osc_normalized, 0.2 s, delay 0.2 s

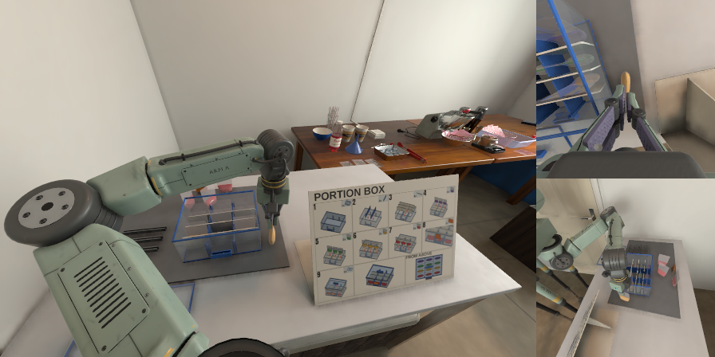R 576 -166 111, 0 0 -100, -39 -92 0, 2. Base. Camera 238 -29 542, 75 -27 -60, -34 -94 0

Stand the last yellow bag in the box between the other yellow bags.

[0.006, 0.000, 0.189, -0.004, -0.006, -0.215, 0.97, 0.000, 0.000, 0.000]
